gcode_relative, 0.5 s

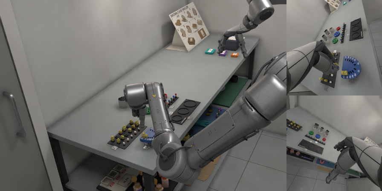R 515 -249 308, 0 0 -100, 100 0 0, 104, tips 9 -10 133, 25 112 135, 7 113 135, -11 113 131. L 678 188 100, 1 0 -100, -73 69 0, 3, tips 16 -37 134, 17 -62 136, 7 -48 70, -11 -45 62. Base. Camera -137 938 843, 64 -60 -48, -72 -69 -8

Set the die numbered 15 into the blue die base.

T1 G91 G1 X-0.1 Y0.3 Z0.1
T2 G91 G1 X-35.3 Y6.4 Z-19.6 A0.1 B-0.3 C-12.6 S0.0
